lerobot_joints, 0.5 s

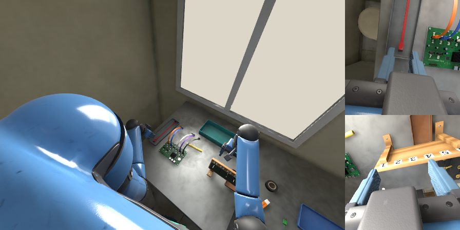R joints -29 29 84 0 -114 29, 530 35 233, 0 0 -100, 0 -100 0, 94. L joints 52 5 93 23 -81 -53, 426 523 114, 48 0 -88, -1 -100 0, 30. Torso joints 815. Base. Camera 90 51 920, 52 44 -74, 65 -76 0
{"right_j1.pos": -29.1, "right_j2.pos": 29.4, "right_j3.pos": 84.4, "right_j4.pos": 0.0, "right_j5.pos": -113.8, "right_j6.pos": 29.1, "right_grip.pos": 100, "left_j1.pos": 52.2, "left_j2.pos": 5.4, "left_j3.pos": 92.8, "left_j4.pos": 22.6, "left_j5.pos": -80.6, "left_j6.pos": -53.1, "left_grip.pos": 32, "t1.pos": 815.2, "forward.pos": 0.0, "left.pos": 0.0, "turn_left.pos": 0.0}

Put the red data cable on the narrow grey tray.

{"right_j1.pos": -29.1, "right_j2.pos": 29.4, "right_j3.pos": 84.4, "right_j4.pos": 0.0, "right_j5.pos": -113.8, "right_j6.pos": 29.1, "right_grip.pos": 100, "left_j1.pos": 52.4, "left_j2.pos": 5.4, "left_j3.pos": 93.9, "left_j4.pos": 22.6, "left_j5.pos": -81.9, "left_j6.pos": -52.9, "left_grip.pos": 32, "t1.pos": 815.2, "forward.pos": 0.2, "left.pos": 0.2, "turn_left.pos": 0.0}
